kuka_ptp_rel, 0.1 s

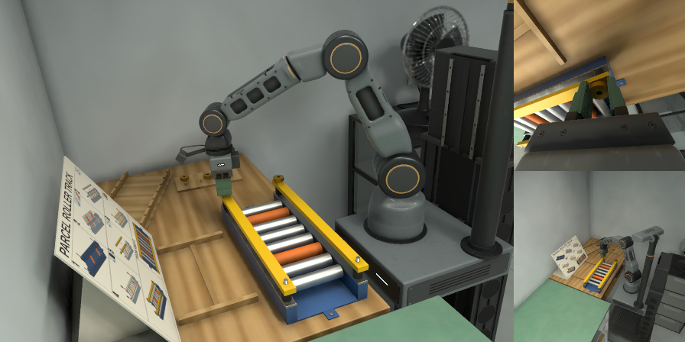R joints 27 18 102 0 60 167, 454 -197 102, 0 0 -100, -24 -97 0, 27. Torso joints 398. Base. Camera 691 813 616, -28 -86 -42, -94 34 -8

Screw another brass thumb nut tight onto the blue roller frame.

GRIP(41.8)
